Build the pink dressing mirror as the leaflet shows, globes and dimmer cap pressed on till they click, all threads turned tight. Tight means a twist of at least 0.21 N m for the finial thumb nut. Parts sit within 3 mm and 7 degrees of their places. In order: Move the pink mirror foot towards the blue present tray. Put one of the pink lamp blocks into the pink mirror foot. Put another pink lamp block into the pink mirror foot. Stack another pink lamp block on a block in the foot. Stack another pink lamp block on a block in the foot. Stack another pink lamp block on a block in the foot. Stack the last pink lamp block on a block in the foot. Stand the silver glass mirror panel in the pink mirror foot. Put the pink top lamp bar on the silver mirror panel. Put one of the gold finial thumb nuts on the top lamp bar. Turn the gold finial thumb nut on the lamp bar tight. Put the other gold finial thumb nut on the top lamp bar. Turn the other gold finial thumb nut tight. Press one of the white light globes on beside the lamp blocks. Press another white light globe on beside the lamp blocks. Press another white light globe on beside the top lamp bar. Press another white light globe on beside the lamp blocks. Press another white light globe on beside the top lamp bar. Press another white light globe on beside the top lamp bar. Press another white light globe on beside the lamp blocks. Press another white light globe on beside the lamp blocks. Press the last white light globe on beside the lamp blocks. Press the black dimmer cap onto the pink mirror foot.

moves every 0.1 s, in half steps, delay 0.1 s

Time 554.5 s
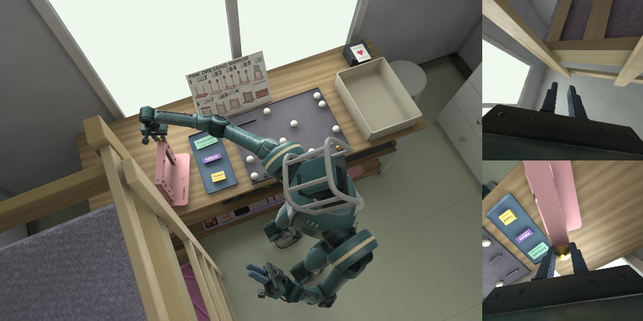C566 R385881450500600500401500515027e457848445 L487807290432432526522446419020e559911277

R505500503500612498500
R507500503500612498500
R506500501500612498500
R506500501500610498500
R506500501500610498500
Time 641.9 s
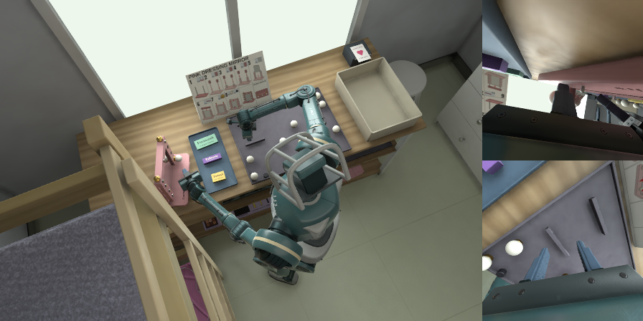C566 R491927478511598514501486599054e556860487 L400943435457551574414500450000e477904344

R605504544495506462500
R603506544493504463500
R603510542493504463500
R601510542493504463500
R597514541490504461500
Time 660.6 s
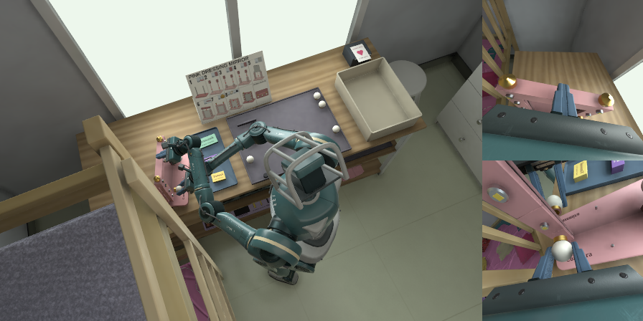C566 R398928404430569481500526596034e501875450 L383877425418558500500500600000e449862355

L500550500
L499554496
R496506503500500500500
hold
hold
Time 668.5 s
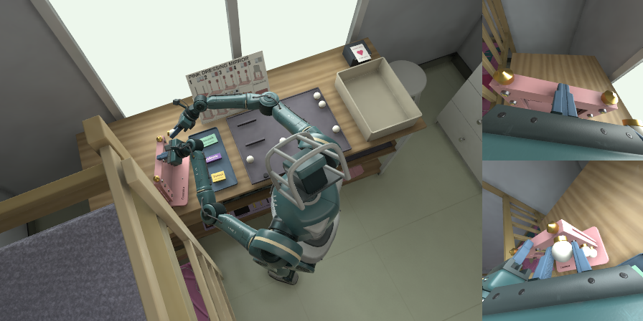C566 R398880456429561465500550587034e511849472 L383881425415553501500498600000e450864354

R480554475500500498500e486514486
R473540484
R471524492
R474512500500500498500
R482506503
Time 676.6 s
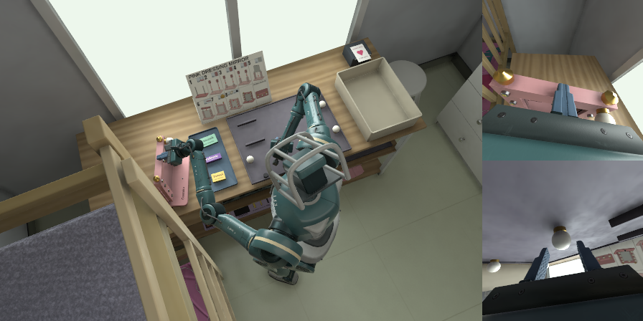C566 R532939474515571569402500520053e557857487 L383881425415553501500498600000e449864354

R497532510500500498460
R497518505500500498460
R496508501498500500460
R496504501498500500460
hold
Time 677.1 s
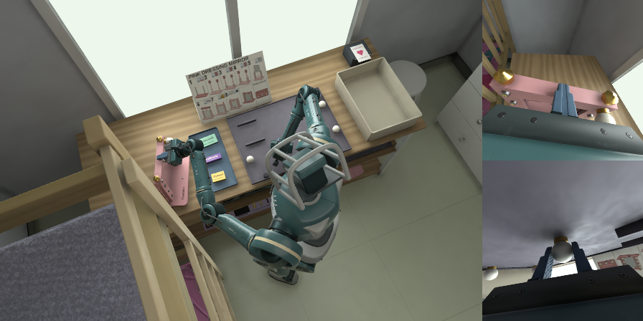C566 R532945475515571569402500520035e557860487 L383881425415553501500498600000e449864354

hold
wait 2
R496470503
R492436501500500500500
R473422494497502508500
R451428481494506517500
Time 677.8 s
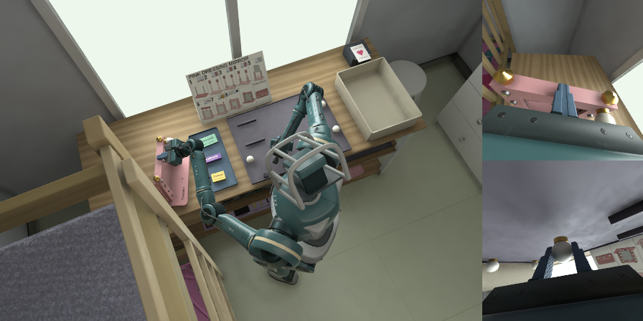C566 R531935475514572568402499521034e560857487 L383881425415553501500498600000e449864354

R424450466490512528500
R405476457487516538500
R396488452484518541500e441504496
R394492450482518541500
R392492451479518539500
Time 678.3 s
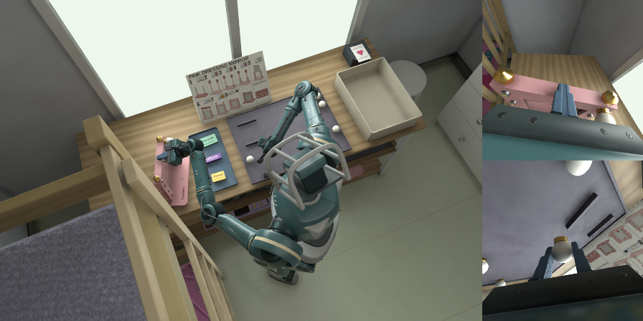C566 R512925465500580560409475533034e554854488 L383881425415553501500498600000e449864354

R394494450477520538500
R394496450475520538500
R394498450475520536500
R394500450473520534500e451514483
R392500449471522535500e453514482
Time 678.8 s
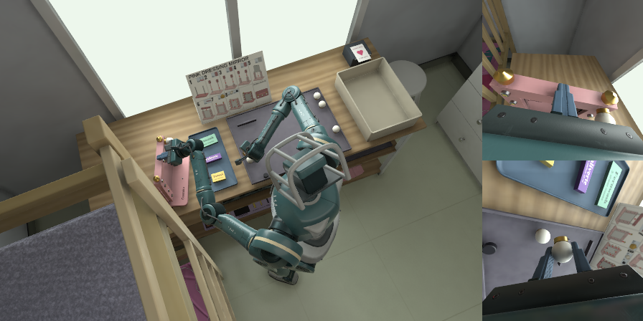C566 R481923449477587543433454559034e539858485 L383881425415553501500498600000e449864354

R392500449470522533500e454520478
R394504449468520531500e458524476
R396506448466520529500
R396506450465522527500
R396510450465520525500
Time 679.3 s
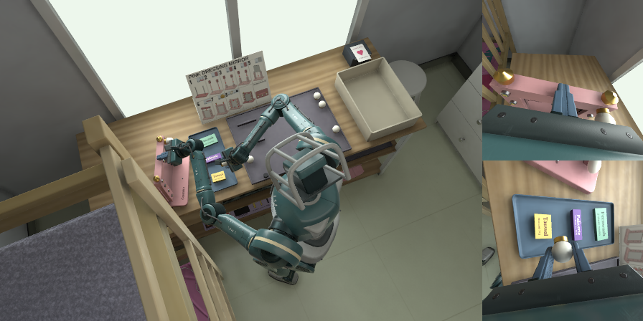C566 R453922434458588523462460583034e527864478 L383881425415553501500498600000e449864354

R394512449463520525500
R396512448461520524500
R398512448460518520500e462532457
R398516448460518518500e461530453
R398518448460518518500e462534445
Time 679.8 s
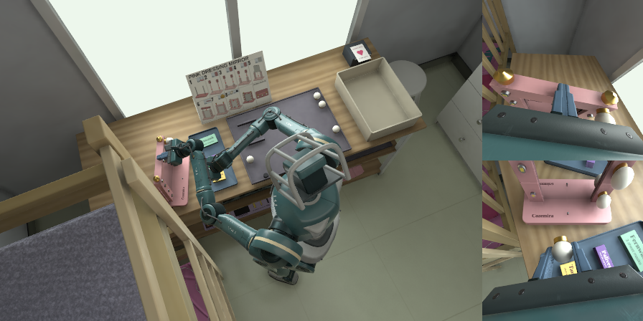C566 R426924419442581502485487598034e516873468 L383881425415553501500498600000e449864354

R398518448460516516500e463534439
R402518449460516514500e462530435
R413518456465514511500e465522438
R430518464471510508500
R459514482482504505500
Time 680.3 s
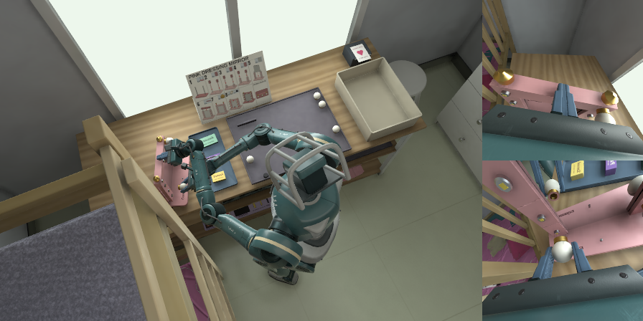C566 R403927406432571485498519598034e505881451 L383881425415553501500498600000e449864354

R485510496
hold
R497506505502500500500
hold
R496508503
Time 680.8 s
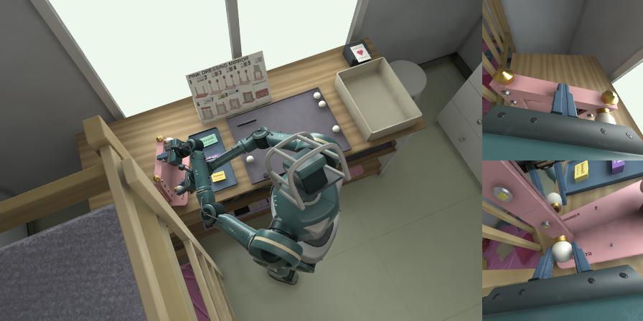C566 R398927404429568481500526597034e503882447 L383881425415553501500498600000e449864354

R496512501
R491534493
R486558488
R480558489
R475546492
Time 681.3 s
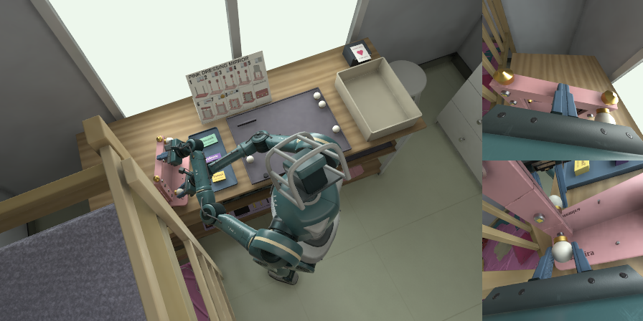C566 R397935402430569481500526597034e503884443 L383881425415553501500498600000e449864354

R473528496
R474512500
R482504503
R484502502
hold
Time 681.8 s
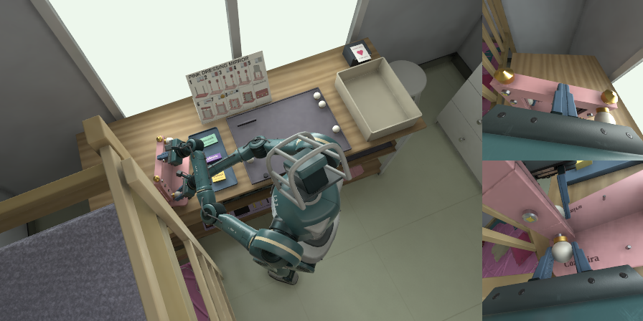C566 R393939400430569481500526597034e499884436 L384881425415553501500498600000e449864354

hold
R488502502
R490502501
R491502505
hold
R489500506
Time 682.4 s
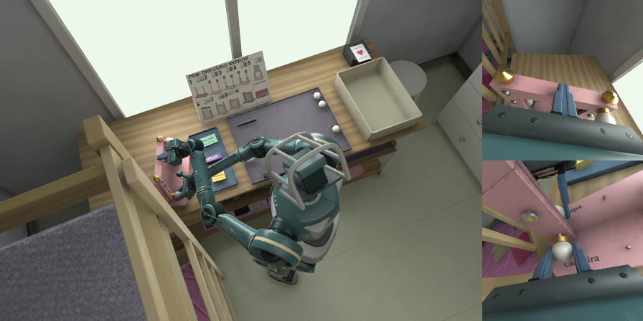C566 R393939400430569481499526597034e500884437 L383881425415553501500498600000e449864354

R488498504
R488498502
R488498500
R490502497
R487504496
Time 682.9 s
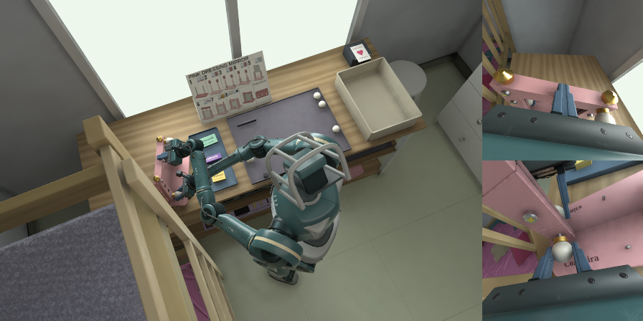C566 R393939400430569482500526597034e500884437 L383881425415553501500498600000e449864354

R488506498
R488508500
R488510502
R486508504
R486504504
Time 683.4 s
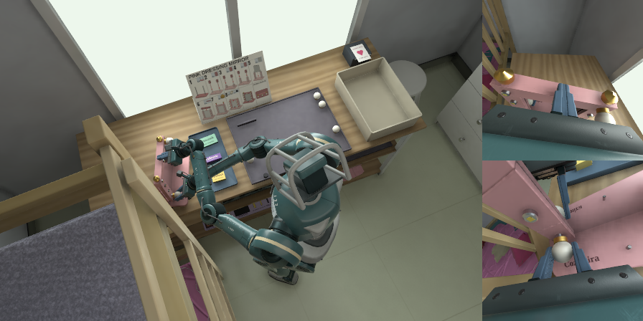C566 R393939400429568481499526597034e500885436 L383881425415553501500498600000e449864354

R484502502
hold
hold
R486502502
R490502503
R491502507
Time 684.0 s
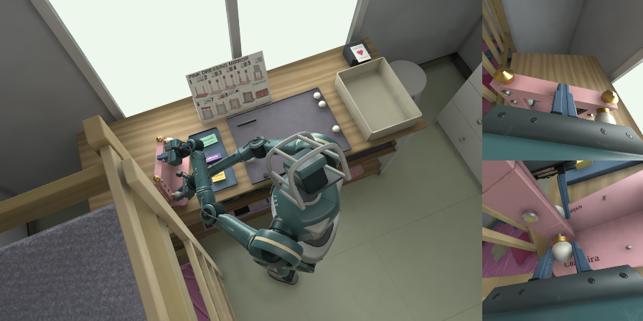C566 R393939400430569481500526597034e500884436 L383881425415553501500498600000e449864354

R489502510
R489498510
R489496506
R490496499
R492500497
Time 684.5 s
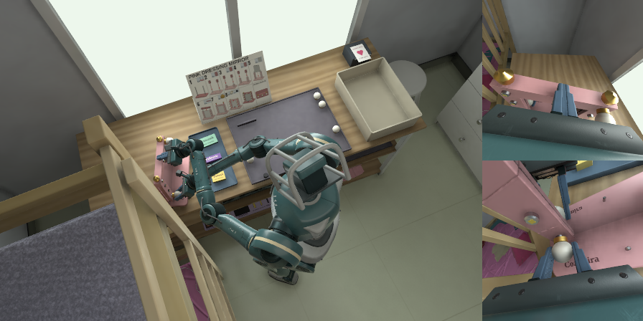C566 R393938400430569481499526597034e500884437 L383881425415553501500498600000e449864354

R491504495
R491508495
R493512497
R496514501
R497516505
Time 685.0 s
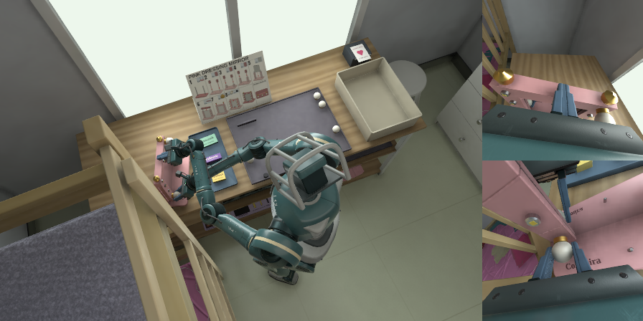C566 R392939400429568482500526597034e499884435 L383881425415553501500498600000e449864354

R497514508
R495510507
R494508503
R494506503
hold
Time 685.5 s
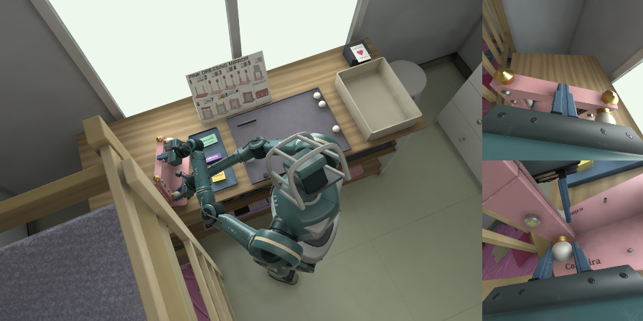C566 R392939400429568481500526597034e499884436 L383881425415553501500498600000e449864354

hold
R486506502
R478504503
R474502504
R470502504
R470500504
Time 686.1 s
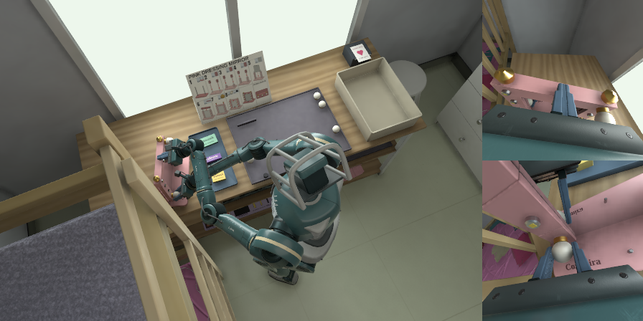C566 R392938400431570481500526597034e498883434 L384881425415553501500498600000e449864354

hold
hold
R490508503e501500506
R507516503e513508518
R508518503
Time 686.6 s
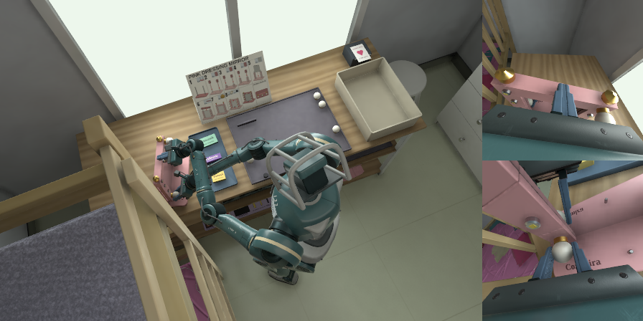C566 R391938400430569481500526597034e498883435 L383881425415553501500498600000e449864354

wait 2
R508518503
hold
R508516503
R502512502
R498508502499500496515
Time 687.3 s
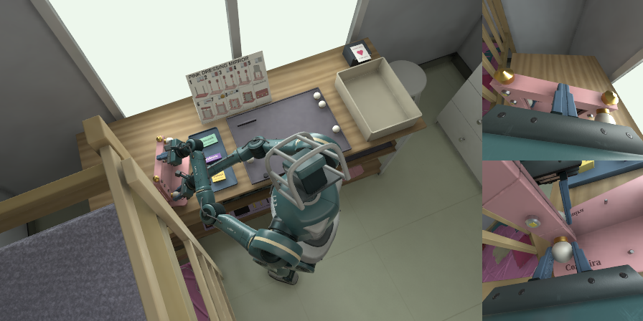C566 R391938400428567481499526597034e499883436 L383881425415553501500498600000e449864354

R498508502
hold
hold
R499502504
R517484508
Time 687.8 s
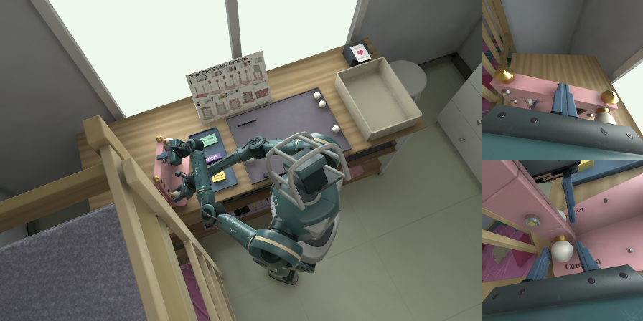C566 R392939400429568481500526596049e498883435 L383881425415553501500498600000e449864354

R540466514498502498505
R565460515485512496500
R580462511469522492500
R591468511456532490500
R591474515445540486500e588536550
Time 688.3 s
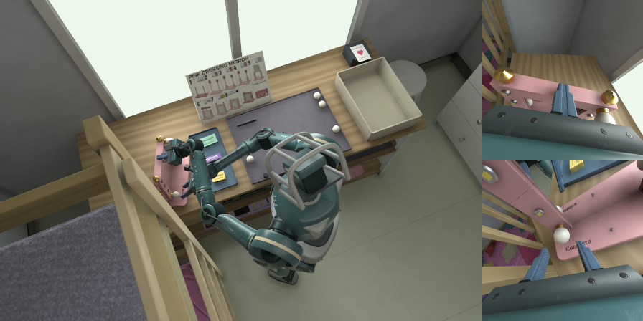C566 R406929402429568480509537593054e510887450 L383881425415553501500498600000e449864354

R590478523439544482500
R588478534436544479500
R585482546434546477500
R581486555434548475500
R576492564435546471500
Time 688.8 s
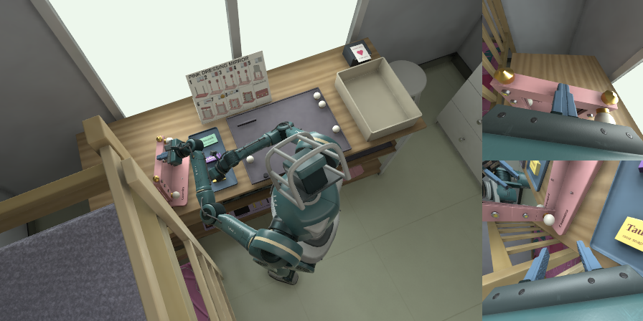C566 R431921410430565471547573549054e535896461 L383881425415553501500498600000e449864354

R572496568437546469500e590488536
R571502571439546466500
R569508573443544466500
R571516571447540467500
R572522568451540467500
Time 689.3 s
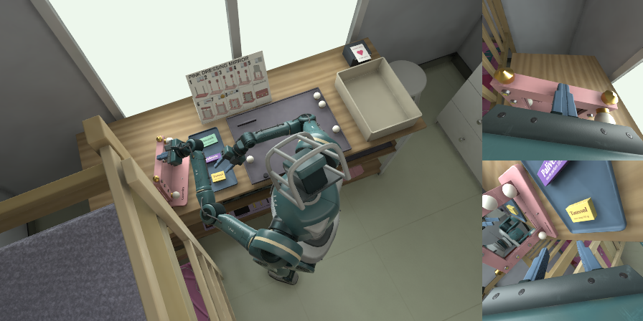C566 R452919428434566463574564480054e560893470 L383881425415553501500498600000e449864354

R574528562455538466500
R577532556459536465500
R582538549463534465500
R581540543467532468500
R571538532472528474500
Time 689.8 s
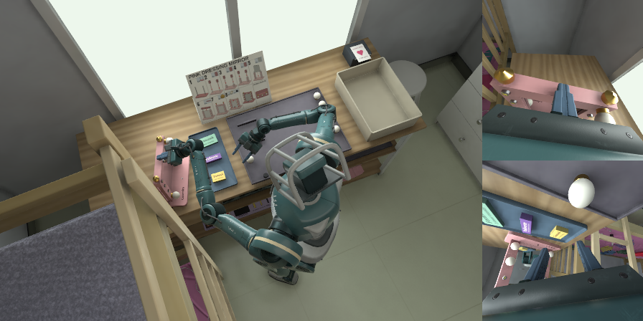C566 R475926444441569458572522434054e581881475 L383881425415553501500498600000e449864354

R556532522479522479500
R528520514490510487500
R505508507497502494500
R496504503
hold
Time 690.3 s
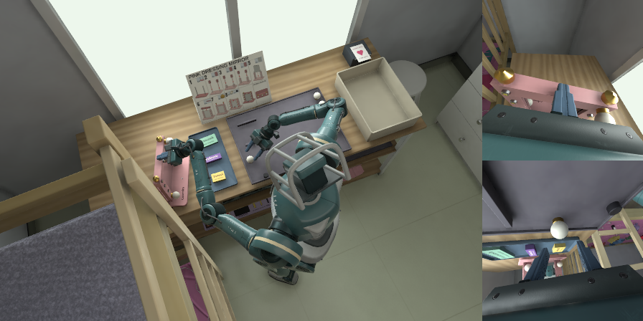C566 R488932449445571456562500422054e590872476 L383881425415553501500498600000e449864354

hold
hold
R496504501
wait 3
R492524499
R487542496
R485544496
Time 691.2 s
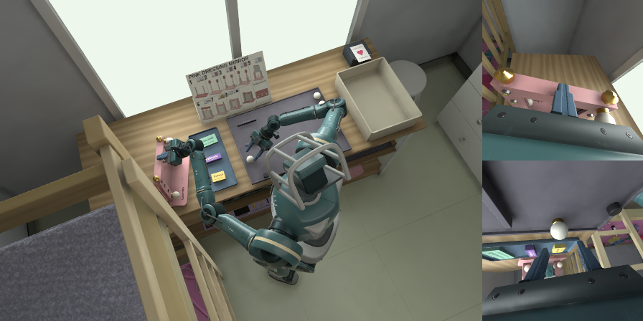C566 R488934448445571456562500422054e589874475 L383881425415553501500498600000e449864354

R488540498
R489536495
R489534495500500500460
R492524499500502500460
R494512501500502498460
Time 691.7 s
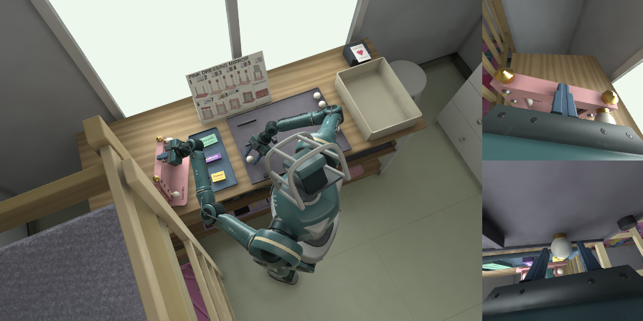C566 R485944447445571456562500422049e587882472 L383881425415553501500498600000e449864354

R496506503500500498460
hold
hold
R496470503 L495526495
R492436501500498500500 L495496497
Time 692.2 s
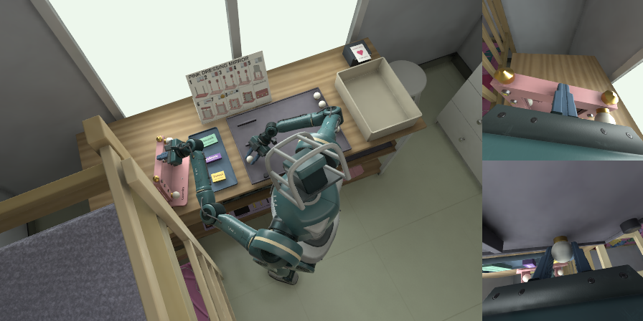C566 R485945447445571456562500422034e587883471 L383881425415553501500498600000e449864354

R479418493507490507500 L502458500499500494500
R461416483512482516500 L513420508503504504500
R436430473522470525500 L505410523506508515500
R412452466531458534500 L485422538508514525500
R402464464536454537500 L476430546507516531500
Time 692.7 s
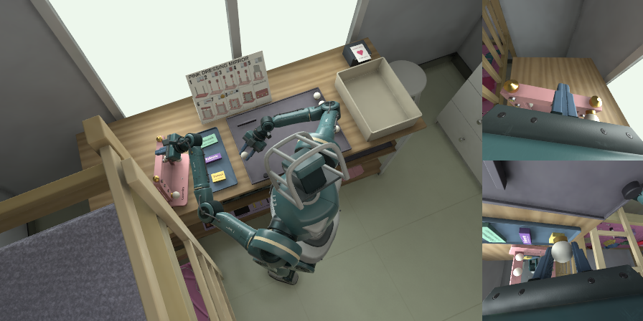C566 R479927445443569456569511428034e582880475 L384870426416554503502498600000e448858355

R402468462536454539500 L480428545507518533500e497472507
R402472462538456541500 L488426546507520533500
R400476464538456543500 L490426544505520532500
R400480462540456543500 L496428545505520532500
R400484462542458542500 L505428546503522532500
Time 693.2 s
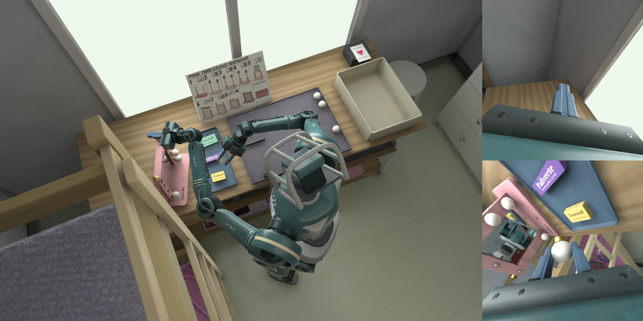C566 R449916433438563453577560479034e557892471 L379847439405524521521495598000e448851357

R399488460542460542500 L511428547501522534500
R401490458540460543500 L513430547499522535500
R401494456542462542500e413492468 L519432548499524533500
R403498455542464542500 L525434545497524533500
R404502451542464540500 L531438546495524533500
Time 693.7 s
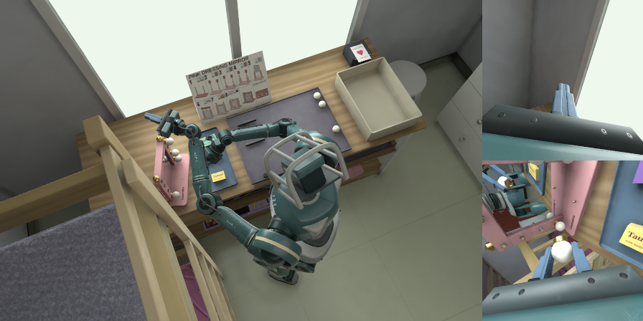C566 R422913421433556451545583534034e531893463 L382827452409494541541505591000e449846358

R408504451540466539500 L537442547493526533500
R419504455535472535500 L543448546489526534500e498474500
R436504465528480528500 L547454546487526534500
R465504481514490516500 L551460547486526532500
R489504495 L555470549484526533500
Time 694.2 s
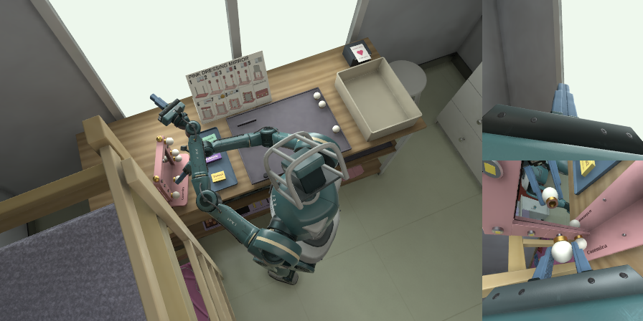C566 R399913409430551450502572569034e511889450 L392812465427472563556528578000e449840359

R500502502500500500500 L559476546480526533500
L561486544477526534500
L560496540475526534500
L560506538472524532500
L557518534470522531500
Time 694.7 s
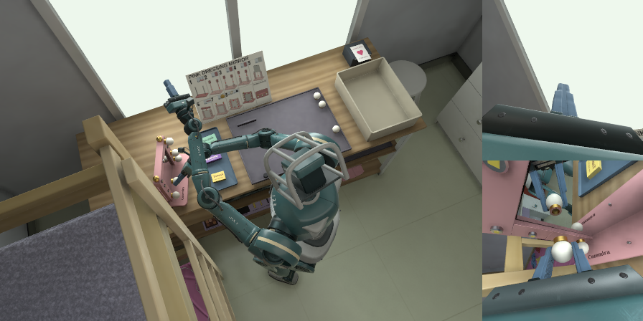C566 R397913408430550450500571571034e510888449 L408806478455468583559560554000e450835360

L555528531468522533500
L548538525466520531500
L543546520464518529500
L536554513462516530500
L529560508460514528500
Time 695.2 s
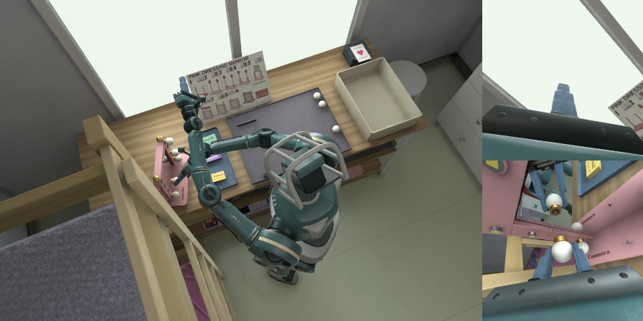C566 R397913408430550450500571571034e510888449 L422815486480487597544587521000e451829360

L520566501460510528500
L513568494460508528500
L505570489457506526500e512476502
L495570482459504524500e513478504
L489570477459500524500e515476504
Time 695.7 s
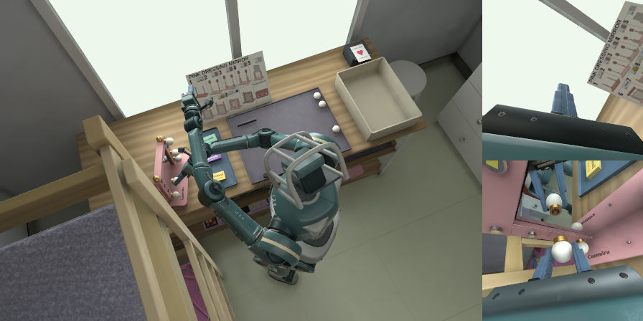C566 R397913408430550450500571570034e510888449 L428832486488521597520596481000e454820360

L484568472459500524500e515478504
L477564467461498524500e515480504
L472562462463496523500e511484505
L467558456463494521500e506492501
L463554453463492521500e502498502
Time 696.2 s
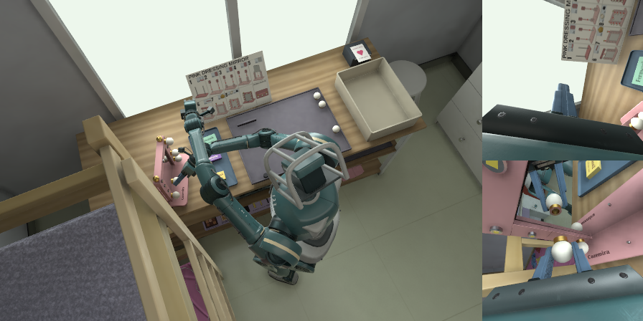C566 R397913408430550450500571570034e510888449 L423851477479552583500585447000e458815361

L460550449463492523500e498500500
L458544447463490523500e498502500
L456540446465490523500e498502498
L456536444467488523500e496504499
L455530440467488523500e493506495
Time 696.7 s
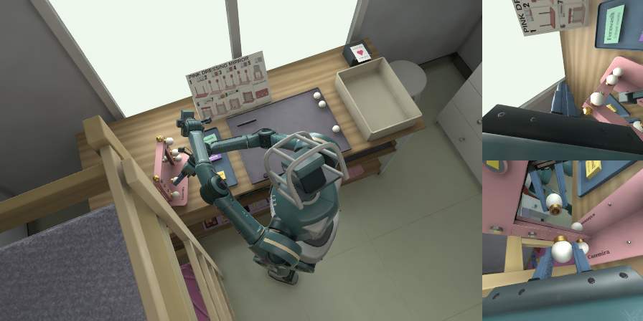C566 R397913408430550450500571571034e510888449 L412864463460570559489560421000e457815361

L455524438469488523500e489508495
R500500500 L453520438469488523500e491508495
L452516436469486525500e491510495
L454512436469486525500e489514493
L456508436471486524500e487514494
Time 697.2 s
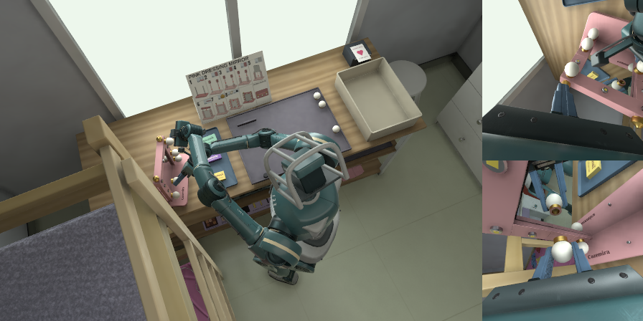C566 R397913408430550450500571571034e510888449 L399870446439573531489531406000e455817359

L456502436473486526500e487512492
L459498437473486526500e487514492
L466496444477488521500e487514494
L473496455480490519500e491512493
L484498474e493508497
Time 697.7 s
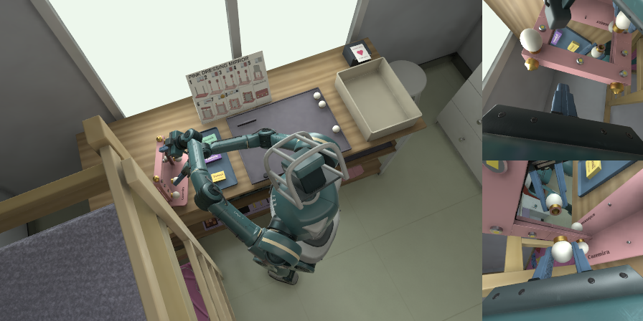C566 R397913408430550450500571571034e510889449 L388871429421561505497505400000e451820356

L495500493496498503500
hold
hold
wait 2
R502500500
R504498499
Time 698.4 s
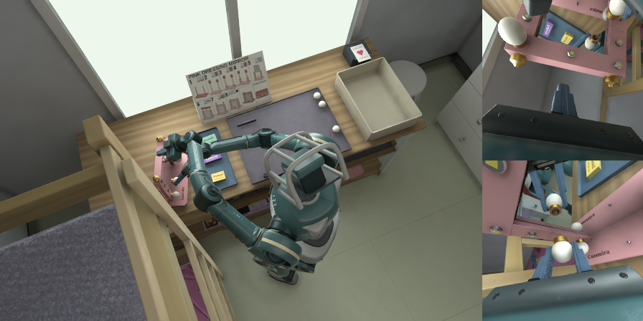C566 R397913408430550450500571571034e510889449 L386871426418558500500500400000e450821356

hold
R502498498
hold
R500500500
L498502500
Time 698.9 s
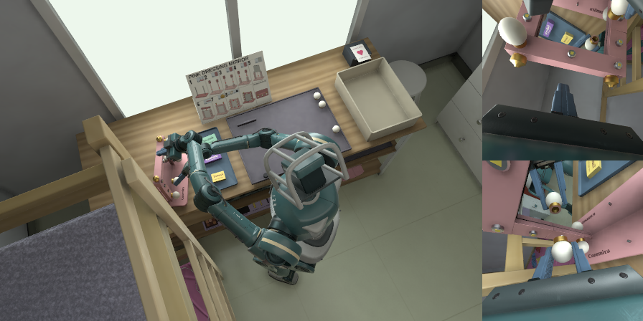C566 R398913408430550450500571571034e511889449 L386871426418558500500500400000e450821356

L492518499e492520499
L484536500e490536499
L482546499502500500500e490538501
L484544500
L490540499
